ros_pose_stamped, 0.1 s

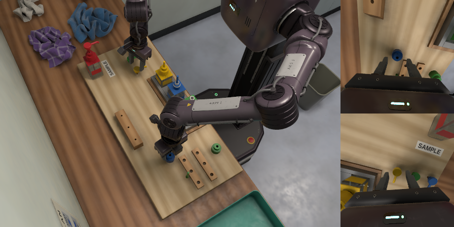R 452 -203 95, 12 0 -99, 37 -93 4, 47. L 528 213 95, 0 0 -100, -99 -13 0, 52. Base. Camera 770 558 1168, -26 -40 -88, -86 50 3
right_pose: {position: {x: 0.4520, y: -0.2030, z: 0.0950}, orientation: {x: 0.980, y: 0.188, z: 0.057, w: 0.011}}
right_gripper: {position: 0.0468}
left_pose: {position: {x: 0.5280, y: 0.2134, z: 0.0950}, orientation: {x: -0.753, y: 0.659, z: 0.002, w: 0.000}}
left_gripper: {position: 0.0525}
base: {forward: 0.0000, left: 0.0000, turn_left: 0.000}

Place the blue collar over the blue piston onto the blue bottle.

left_pose: {position: {x: 0.5277, y: 0.2133, z: 0.0922}, orientation: {x: -0.753, y: 0.659, z: 0.002, w: 0.000}}
base: {forward: -0.0001, left: 0.0001, turn_left: 0.000}
